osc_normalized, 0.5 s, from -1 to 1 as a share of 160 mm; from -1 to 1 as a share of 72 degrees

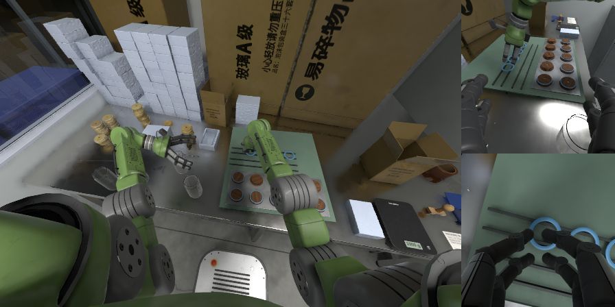R 680 -26 836, 37 7 -93, 28 -96 3, 9, tips 19 -13 147, 18 12 147, -18 13 147, -18 -13 147. L 504 240 978, 15 -90 -40, -99 -17 -1, 126, tips 19 73 146, 18 -73 147, -18 -73 147, -18 73 147. Base. Camera 108 11 1510, 61 8 -79, 13 -99 0

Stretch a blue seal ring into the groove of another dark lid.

[0.182, -0.027, -0.004, 0.039, -0.091, -0.185, 0.85, 0.000, 0.000, 0.000, 0.000, 0.000, 0.000, 0.000, 0.000, 0.000, 0.000, 0.000, 0.000, -0.002, 0.001, 0.001, 0.000, 0.000, 0.000, -1.00, 0.000, 0.000, 0.000, 0.000, 0.000, 0.000, 0.000, 0.000, 0.000, 0.000, 0.000, 0.000, 0.000, 0.000, 0.000]
